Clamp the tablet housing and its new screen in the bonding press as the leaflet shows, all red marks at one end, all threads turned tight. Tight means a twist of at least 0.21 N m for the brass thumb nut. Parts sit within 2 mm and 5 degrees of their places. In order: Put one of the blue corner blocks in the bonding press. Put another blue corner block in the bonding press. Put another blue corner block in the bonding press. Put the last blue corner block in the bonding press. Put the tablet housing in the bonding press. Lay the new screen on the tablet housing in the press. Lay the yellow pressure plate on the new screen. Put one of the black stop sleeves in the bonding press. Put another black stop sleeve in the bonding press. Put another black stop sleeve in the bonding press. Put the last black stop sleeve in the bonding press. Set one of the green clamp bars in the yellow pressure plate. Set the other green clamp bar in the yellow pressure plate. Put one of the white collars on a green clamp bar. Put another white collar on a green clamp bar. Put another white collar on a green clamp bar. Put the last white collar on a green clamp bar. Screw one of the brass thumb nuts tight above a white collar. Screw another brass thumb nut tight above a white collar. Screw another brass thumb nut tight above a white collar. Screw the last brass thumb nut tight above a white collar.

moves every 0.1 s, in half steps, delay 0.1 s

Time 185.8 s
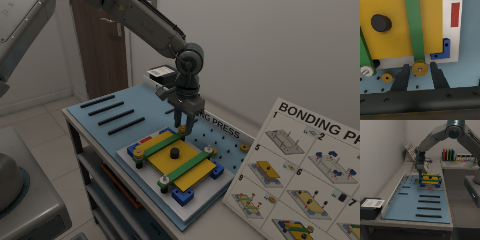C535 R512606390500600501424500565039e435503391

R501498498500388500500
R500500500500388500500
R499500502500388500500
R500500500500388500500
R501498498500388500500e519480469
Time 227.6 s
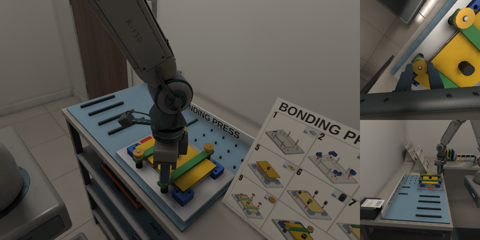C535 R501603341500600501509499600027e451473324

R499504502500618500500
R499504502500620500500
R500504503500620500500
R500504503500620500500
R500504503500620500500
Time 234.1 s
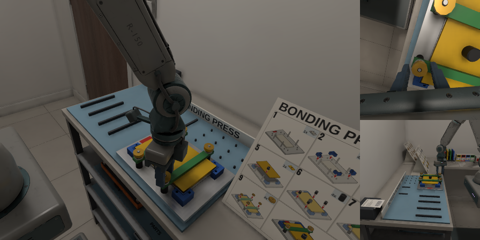C535 R501605341501600500538500593039e452474326

R498500499500502500495
hold
R500500500500500500495
hold
R500500500500500500495
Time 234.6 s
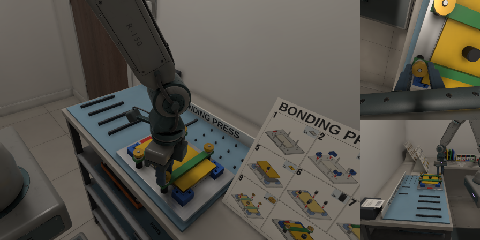C535 R501605341501600500538500592029e452474326

hold
R500498500500508500500
R500500500500548500500
R500500500500592500495
R500500500500612500500
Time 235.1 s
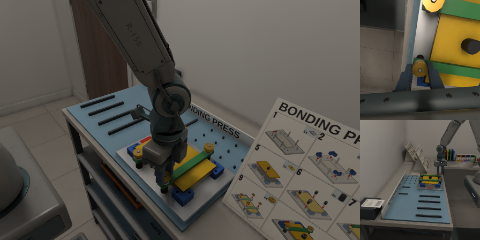C535 R501605341501600500560500580027e452474327

R500500500500614500500e490500533
R500500500500614500500
R499500502500614500500
R499500502500614500500
R499500502500614500500
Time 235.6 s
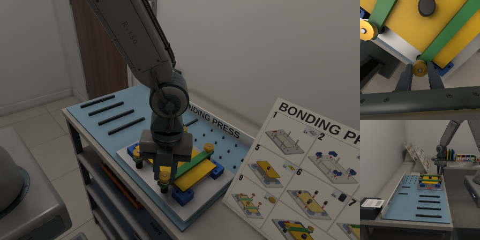C535 R501605341500600500599500485027e450474335

R499500502500616500500
R499500502500616500500
R499500502500614500500e491506538
R499500502500614500500
R499500502500614500500
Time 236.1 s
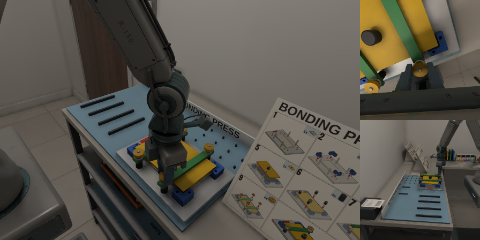C535 R501605341501600500533500406027e448476344

R499500502500614500500
R499500502500614500500
R499500502500614500500e491516546
R499500502500614500500
R499500502502614501500
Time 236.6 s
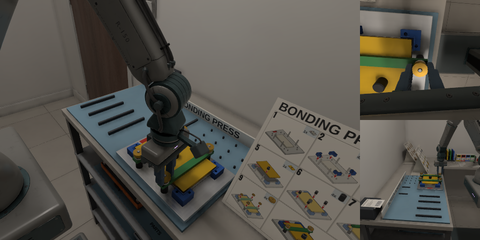C535 R501606340501600500432501427027e446479355

R499500502502616501500
R499500502500616500500
R499500502500614500500e490530553
R499500502502614501500
R499500502500614503500
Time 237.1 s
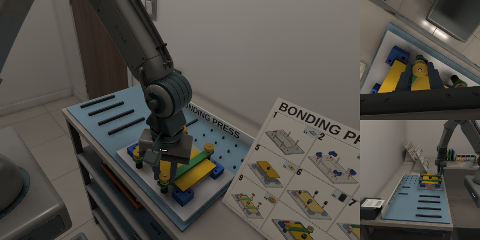C535 R501606340501600500403501526027e444485367

R499500502500614503500
R499500502499614502500
R500500500500616500500e494544551
R500500500500616500500
R500500500500614500500
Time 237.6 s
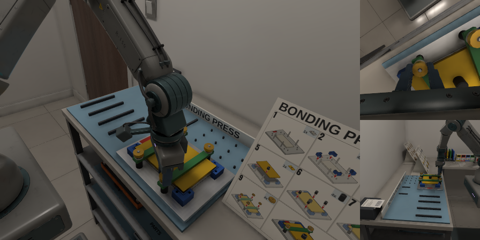C535 R501606340501600500478500598027e442495381

R500500500502614501500
R500500500502608501500e498544536
R500498500500568503500
hold
R500498500500502500500
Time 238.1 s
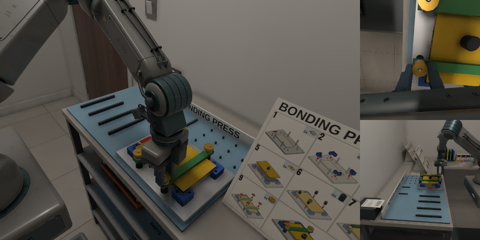C535 R501606341500600500558499582027e441505390

hold
R500498500500500500500
hold
R500498500500500500512
hold
R500500500
hold
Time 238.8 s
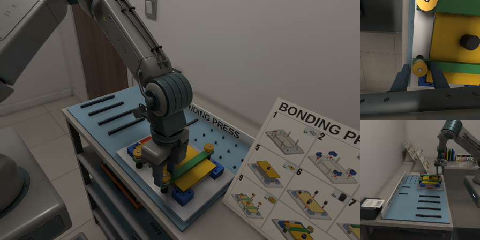C535 R501605341501600500558499582039e441505390

R500500500500492500500
R500500500500450500500
R500500500500406500500
R500500500500386500500
R500500500500382500500
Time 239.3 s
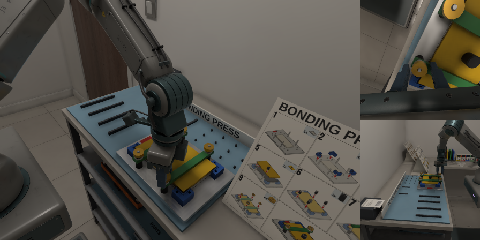C535 R501606341500600500514500599039e442501387

R500500500501380498500e504460458
R498500499501380498500
R498500499498382499500
R500498500498382499500
R500498500500380500500
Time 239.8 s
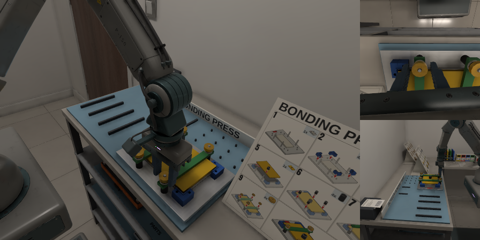C535 R501606341501600500417501556039e443490375

R500500500502380501500
R500500500500382500500
R502500501500382500500e508476456
R500500500500382500500
R500500500500382500500
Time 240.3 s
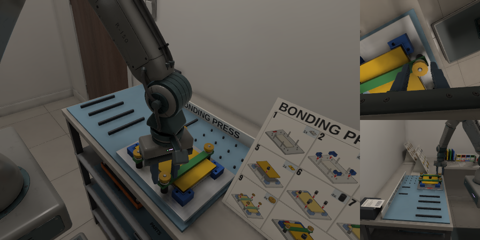C535 R501606341500600500414500449039e445481361

R500498500500382500500
R500498500500382500500
R500500500500382500500
R498500499500382500500e508490466
R498500499500382500500
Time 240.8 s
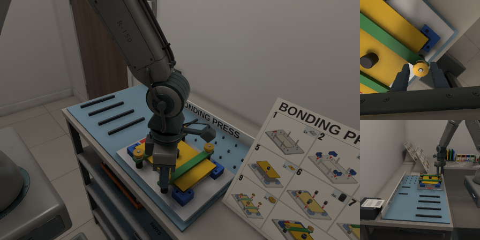C535 R501606341501600500509500400039e447477348

R500500500500382500500
R500500500500382500500
R500500500500382500500
R500500500500382500500
R500500500500382500500
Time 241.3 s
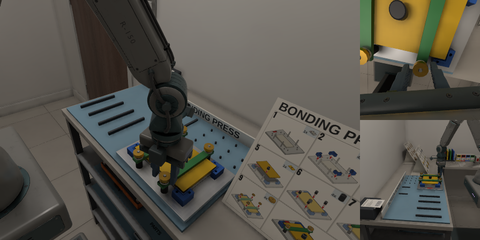C535 R501606341501600500593499464039e450475339

R500500500500382500500
R500500500500382500500e507498475
R500500500500380500500
R500500500500388500500
R501498498500432500500
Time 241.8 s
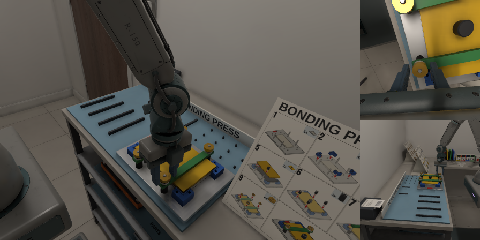C535 R501606341501600500573499569039e452474331

R500498500500476500500
R499500502
hold
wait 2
R500500500500502500495
hold
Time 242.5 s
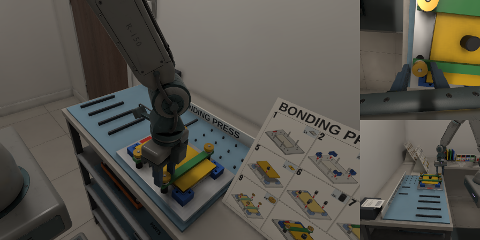C535 R501606341501600500557499582039e452474328

hold
R500500500500500500495
hold
R500500500500500500495
hold
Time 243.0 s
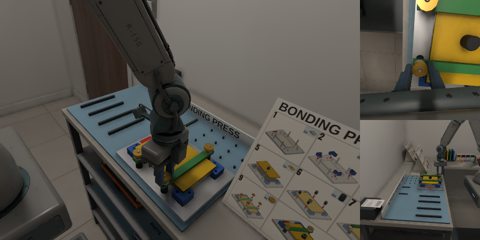C535 R501606341501600500558500581029e452474328

R500500500500500500495
R500500500500526500500
R500500500500572500500
R500500500500604500500
R500500500500614500500
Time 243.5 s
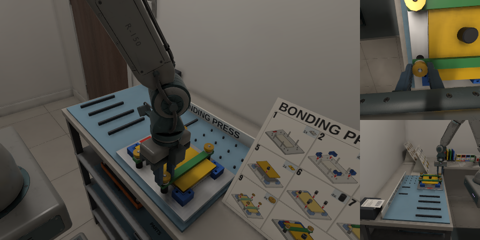C535 R501606341501600500576499565027e452474330

R500500500500616500500
R500500500500616500500e491504536
R500500500500616500500
R500500500500616500500
R500500500500614500500
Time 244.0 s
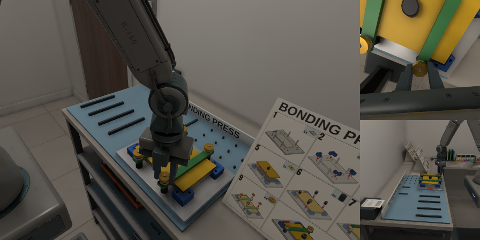C535 R501606341501600500593500462027e450475338

R499500502500614500500
R499500502500616500500
R499500502500616500500
R499500502500616500500e490512543
R499500502500616500500
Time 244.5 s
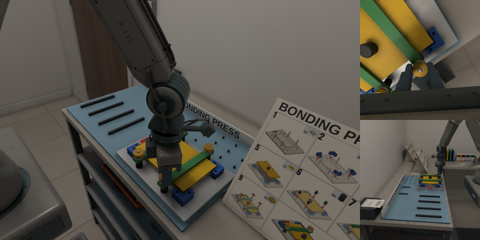C535 R501606341501600500509500400027e448477347

R499500502502614501500
R499500502502614501500
R499500502500616500500
R499500502500616500500e490522553
R499500502502616501500
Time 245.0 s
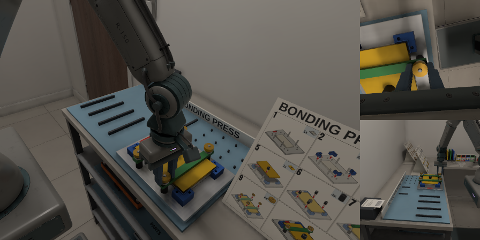C535 R501606340501600500416501446027e446480359

R499500502502614501500
R499500502500614500500
R499500502499616502500
R500500503502616501500e492540554
R500500503502616501500
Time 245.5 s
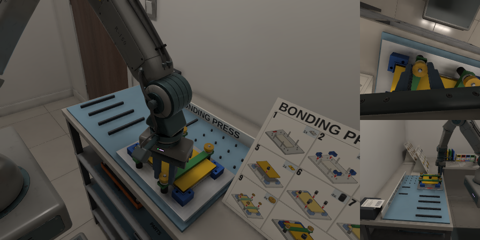C535 R501606340501600500413501550027e443488372

R502500501500616500500
R502500501500616500500
R502500501502602501500
R502500501502578501500
R502500501500548500500
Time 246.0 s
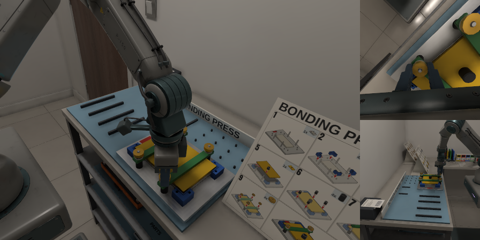C535 R501606340501600500500500600027e442499385

R500500500500522500500
hold
hold
R499500502502502501517
hold
